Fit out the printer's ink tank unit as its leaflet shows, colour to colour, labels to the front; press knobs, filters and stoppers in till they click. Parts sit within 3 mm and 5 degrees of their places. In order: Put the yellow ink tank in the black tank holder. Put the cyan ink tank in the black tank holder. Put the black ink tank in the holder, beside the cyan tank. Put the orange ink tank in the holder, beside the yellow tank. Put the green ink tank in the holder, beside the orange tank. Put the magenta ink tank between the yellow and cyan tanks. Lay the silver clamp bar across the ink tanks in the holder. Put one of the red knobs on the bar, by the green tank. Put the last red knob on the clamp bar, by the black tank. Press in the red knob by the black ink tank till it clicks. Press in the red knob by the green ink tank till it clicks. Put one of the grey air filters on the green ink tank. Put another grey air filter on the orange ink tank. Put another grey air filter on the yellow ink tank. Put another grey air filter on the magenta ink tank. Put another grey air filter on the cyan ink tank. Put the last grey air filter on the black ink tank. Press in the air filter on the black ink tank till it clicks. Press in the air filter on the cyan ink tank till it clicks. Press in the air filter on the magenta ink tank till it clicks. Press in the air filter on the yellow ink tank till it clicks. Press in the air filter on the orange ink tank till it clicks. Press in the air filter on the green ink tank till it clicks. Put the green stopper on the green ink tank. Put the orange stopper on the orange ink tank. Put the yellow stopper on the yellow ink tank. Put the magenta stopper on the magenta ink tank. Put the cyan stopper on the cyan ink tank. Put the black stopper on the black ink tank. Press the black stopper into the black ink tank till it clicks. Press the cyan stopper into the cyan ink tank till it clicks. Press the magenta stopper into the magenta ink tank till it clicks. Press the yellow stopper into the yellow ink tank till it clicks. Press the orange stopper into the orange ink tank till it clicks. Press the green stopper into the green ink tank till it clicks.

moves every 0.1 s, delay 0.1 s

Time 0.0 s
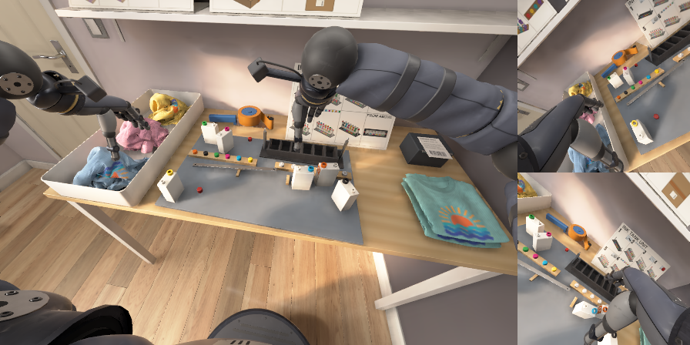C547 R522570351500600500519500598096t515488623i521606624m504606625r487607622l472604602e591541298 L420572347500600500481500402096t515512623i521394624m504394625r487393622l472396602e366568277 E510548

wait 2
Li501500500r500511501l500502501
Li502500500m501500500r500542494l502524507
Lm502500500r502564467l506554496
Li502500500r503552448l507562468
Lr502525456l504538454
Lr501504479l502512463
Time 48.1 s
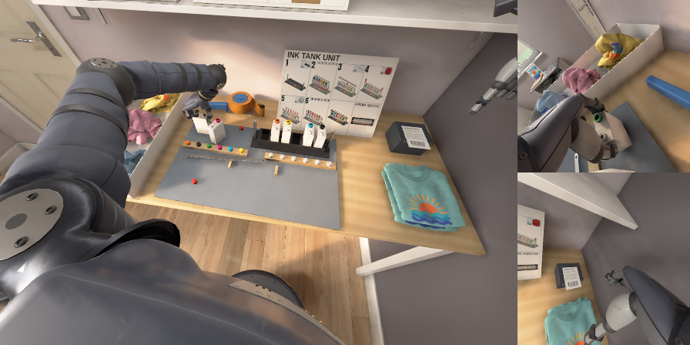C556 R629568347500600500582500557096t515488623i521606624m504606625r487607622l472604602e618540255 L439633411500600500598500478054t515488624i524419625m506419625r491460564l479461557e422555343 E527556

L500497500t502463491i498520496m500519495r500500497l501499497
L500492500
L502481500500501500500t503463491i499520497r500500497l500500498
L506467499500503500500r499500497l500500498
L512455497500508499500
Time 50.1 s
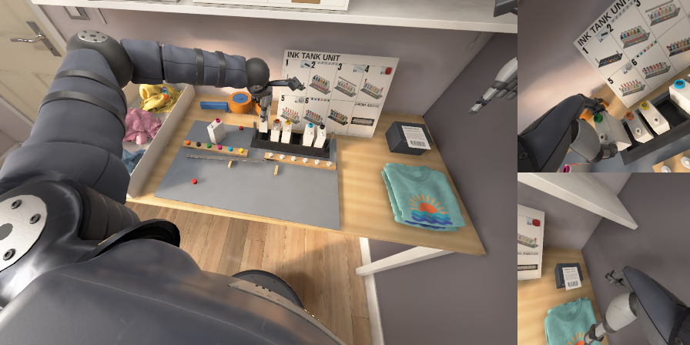C556 R629568347500600500582500557096t515488623i521606624m504606625r487607622l472604602e618540255 L504618396500600500480500402054t515489624i524420625m506420625r490458556l478458551e426546344 E527556

L500514499
hold
hold
hold
L500500500
L500501500500499500500
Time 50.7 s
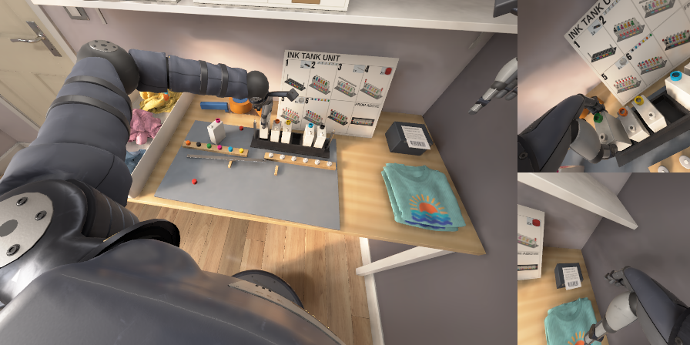C556 R629568347500600500582500557096t515488623i521606624m504606625r487607622l472604602e618540255 L505622396500600500480500402054t515489624i524420625m506420625r490458556l478458551e427548345 E527556

L501504500
L501507500500499500500
L500510500
L500512500
L500515500
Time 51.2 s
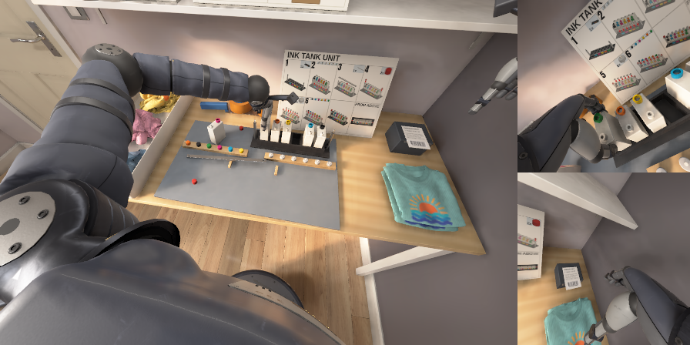C556 R629568347500600500582500557096t515488623i521606624m504606625r487607622l472604602e618540255 L505625396500600500481500402054t515489624i524420625m506420625r490458556l478458551e428550345 E527556

L500516500
L500515500
L500512500
L500506500t504462490r499499500
hold
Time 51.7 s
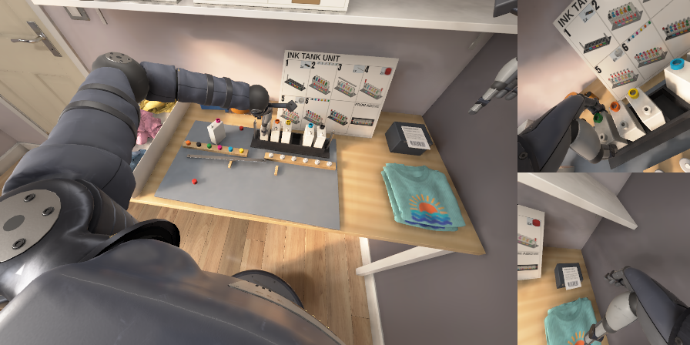C555 R629568348500600500582499557096t515488623i521606624m504606625r487607622l472604602e618540255 L505631397501600501481501402054t514489624i524420625m506420625r490458556l478458551e429554346 E527556

hold
Lt504471495i498515498m500514497
Lt501490499i499505499m500505499
Lt500501500i500499500m500499500
Lt500502500i500498500m500498500
Lt500502500i500496500m500497500
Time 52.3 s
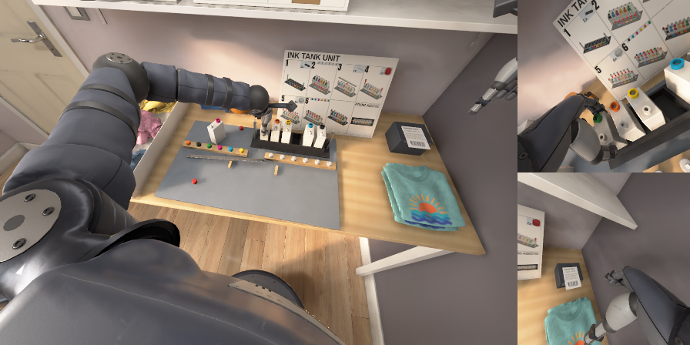C555 R629568348500600500582500557096t515488623i521606624m504606625r487607622l472604602e618540255 L505632396501600500481501402057t514491624i524419625m506419625r489457556l478458551e429554345 E527556

Lt500503500i500496500m500496500
L500500499t501507500i500493500m500492500r501502503l500501504
Lt501504500i500495500m500495500r500501503l500501503
Lr500502506l501502506
Lt500499500r500500504l500500503
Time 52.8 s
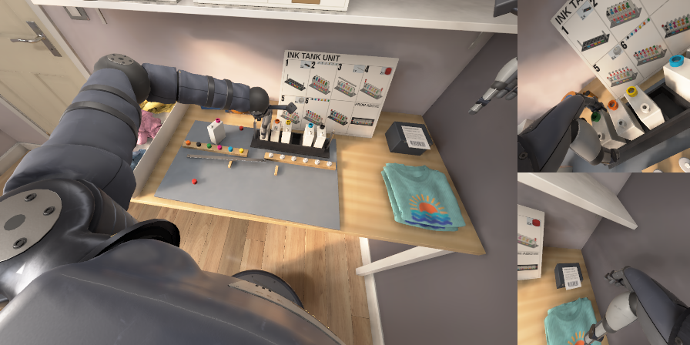C555 R629568348500600500582500557096t515488623i521606624m504606625r487607622l472604602e618540255 L505633396501600500481500402071t515497624i524412625m506411625r490459559l478459554e429554345 E527556

L499499500l500500503e502495501
L499493500t500499500r500500502l500500502e501493501
L498485500t500502500i500497500m500497500r500500502
L490478500500503500500r500500502
L479475501500505500500i500498500r500500502l501500501
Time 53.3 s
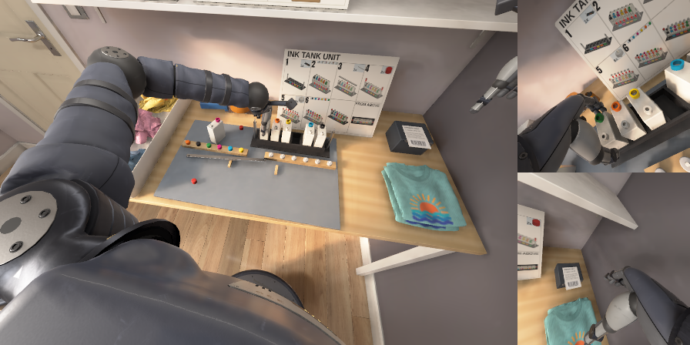C556 R629567347500600500582500557096t515488623i521606624m504606625r487607622l472604602e618539255 L504628396500600500481500402072t515497624i524410625m507410625r490459564l478460558e428551345 E527556

L463480501500509500500
L450487502500512500500r500501501
L443493502499514500500r500501501l500501501e451494475
L441496502499514500500e454495472
L440498502500515500500e457499470
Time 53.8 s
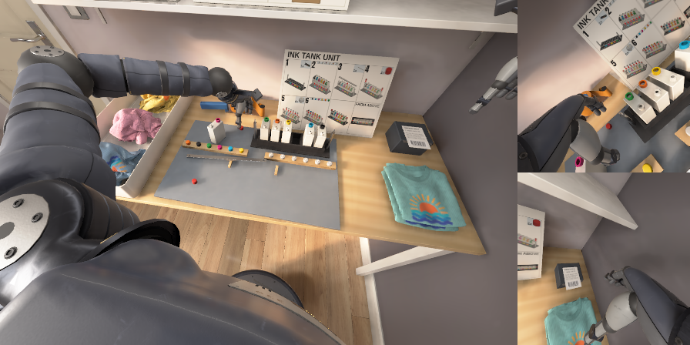C556 R629568348500600500582500557096t515488623i521606624m504606625r487607622l472604602e618540255 L478621397500600500460500409075t515498624i524409625m507409625r490460566l479461560e403547334 E527556

L442499502500514500500e463503470
L452501503500512500500e473503476
L464506502500509500500e484503484
L480508501500505501500
L492507500500502501500
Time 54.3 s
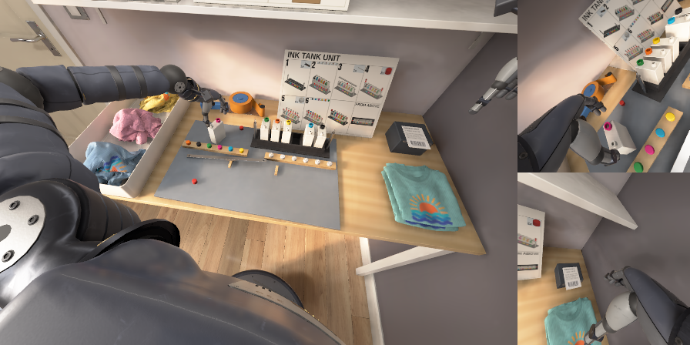C556 R629568347500600500582500557096t515488623i521606624m504606625r487607622l472604602e618540255 L456622399500600500443500418075t515498624i524409625m506409625r490460566l478461560e390548323 E527556

L498504500
hold
hold
hold
L501504500
L501509499500501500500
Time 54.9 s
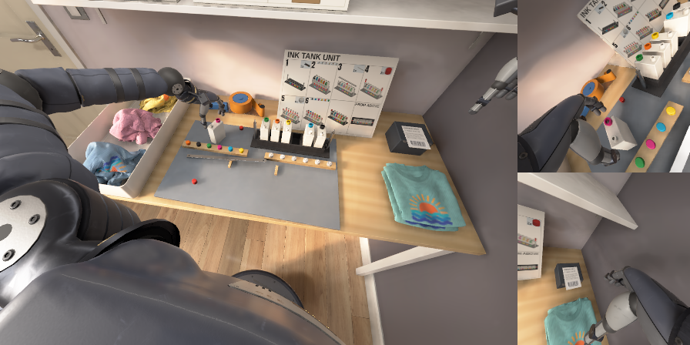C556 R629568347500600500582500557096t515488623i521606624m504606625r487607622l472604602e618540255 L455624399500600500443500418075t515498624i524409625m506409625r490460566l478461560e390548323 E527556

L501516499
L500519500
L500517500
L500513500
L500507499
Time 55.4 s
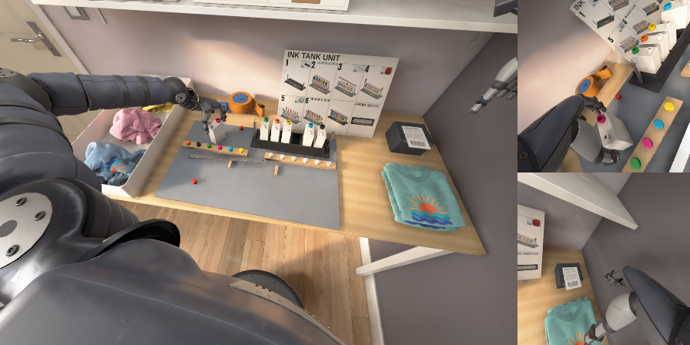C556 R629568347500600500582500557096t515488623i521606624m504606625r487607622l472604602e618540255 L455631398500600500442500418075t515498624i524409625m506409625r490460566l478461560e392550325 E527556

hold
hold
hold
Lt500495500i500505500m500504500
Lt500494500m500505500
Lt500494500i500505500m500505500
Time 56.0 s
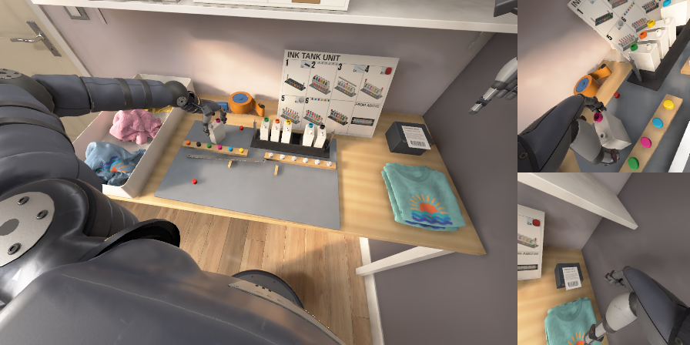C556 R629568347500600500582500557096t515488623i521606624m504606625r487607622l472604602e618540255 L455633398500600500442500418070t515496624i524411625m506410625r490460566l478461560e392550325 E527556

Lt500494500i500505500m500505500
Lt500495500i500505500m500505500
Lt500495500i500505500m500505500
Lt500501500i500501500m500505500
L500500500t500493500i500503500m500503500
Lt501479497i499509499m500508498r500500498l501499498
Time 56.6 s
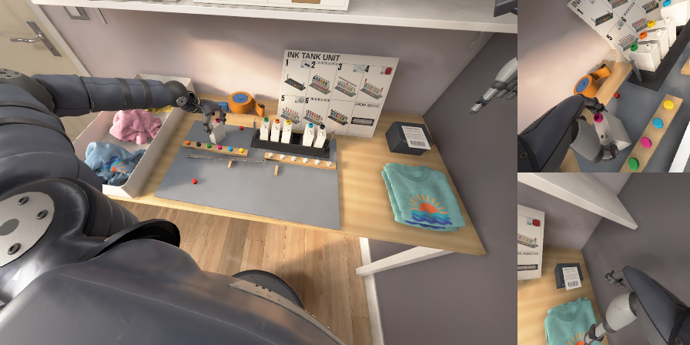C556 R629568347500600500582500557096t515488623i521606624m504606625r487607622l472604602e618540255 L455633398500600500442500418058t515491624i524417625m506418625r490460566l478461560e392550325 E527556

Lt502465493i499516498m499514497r500500497
L500499500t503464492i499518498m499517496l501500497
L500495500t503463491i499520497m499519495r500500497l501500497
L501489500r500500497
L507478499500499500500i498520497r500500497l500500498
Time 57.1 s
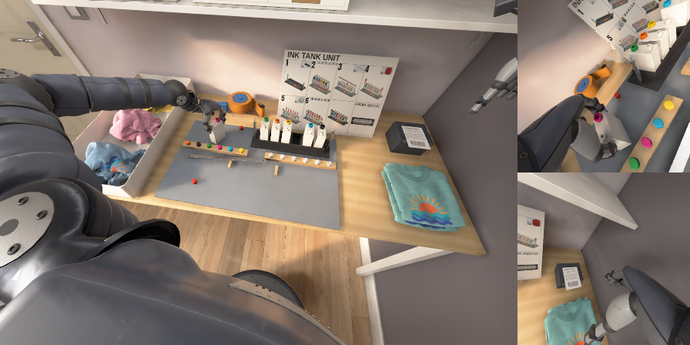C556 R629568347500600500582500557096t515488623i521606624m504606625r487607622l472604602e618540255 L455632398500600500442500418054t515487624i524418625m506418625r490460562l479461556e392550325 E527556

L515468498500498500500r500500497l500500498
L528461497500496500500
L539459496500494500500r500499497l500499498e513485511
L546458496500493500500e520484517
L548459496500493500500e523485518
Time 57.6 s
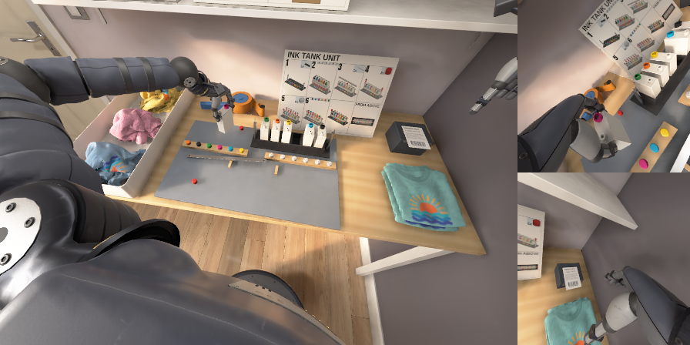C556 R629568347500600500582500557096t515488623i521606624m504606625r487607622l472604602e618540255 L471611397500600500449500414054t515487624i523419625m506419625r490460558l479460553e396544329 E527556

L551464495500493500500r500499499l500499498e528485520
L553470494500493500500e536485523
L557480494500492500500e543485524
L560490494500491500500r499499499
L563498494500491500500
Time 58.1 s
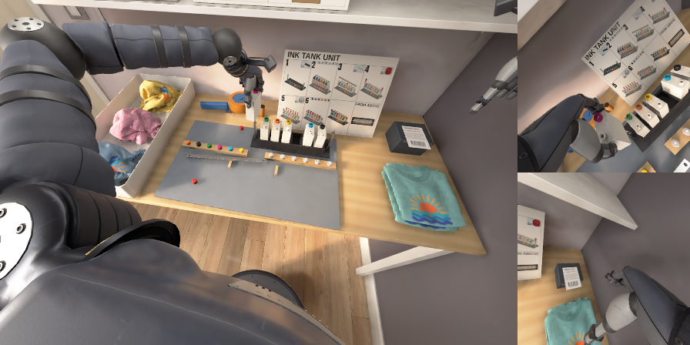C555 R629568348500600500582500557096t515488623i521606624m504606625r487607622l472604602e618539255 L497598394500600500461500408054t515487624i523419625m506419625r490459557l478459551e411538338 E527556

L563502494500491500500
L561505493500491500500e562497515
L558510493500491500500e561501510
L547523495501493500500e552509506
L534536496501495500500e540517503
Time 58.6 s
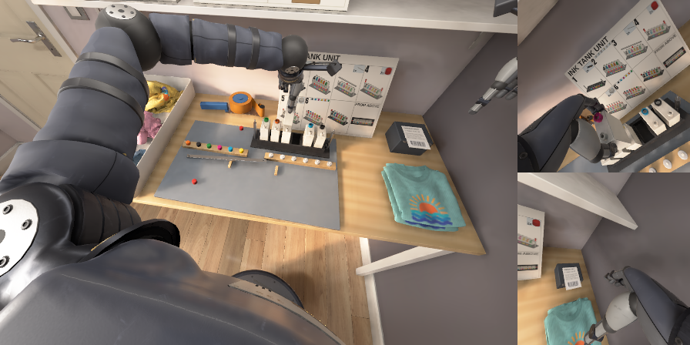C555 R629568347500600500582500557096t515488623i521606624m504606625r487607622l472604602e618540255 L529602390500600500476500403054t515487624i523419625m506419625r490458556l478459551e442536346 E527556

L519542498e527522502
L508542499e515522501
L501531500500500499500
L499517500
L499507500
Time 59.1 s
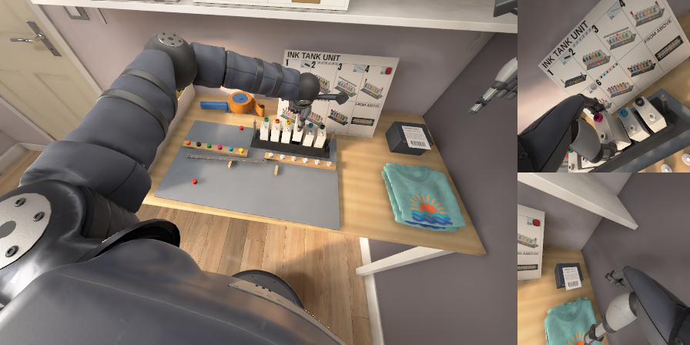C556 R629568347500600500582500557096t515488623i521606624m504606625r487607622l472604602e618540255 L536621389500600500480500402054t515487624i523419625m506419625r490458556l478459551e456546347 E527556

hold
hold
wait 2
L500500499
L501503499
L501506499
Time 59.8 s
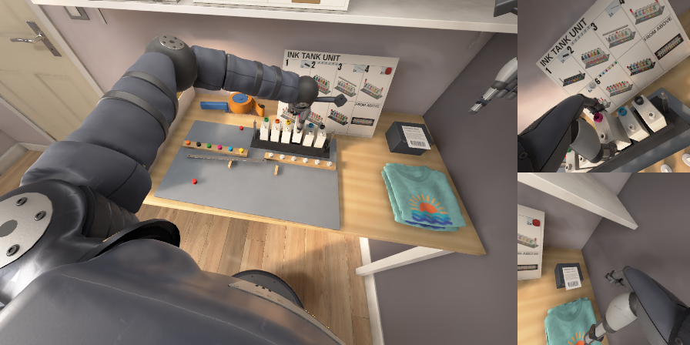C556 R629568347500600500582500557096t515488623i521606624m504606625r487607622l472604602e618540255 L536622389500600500479500402054t515487624i523419625m506419625r490458556l478459551e456548347 E527556

L501509500
L500511500
L500513500
L500515500
L500514499
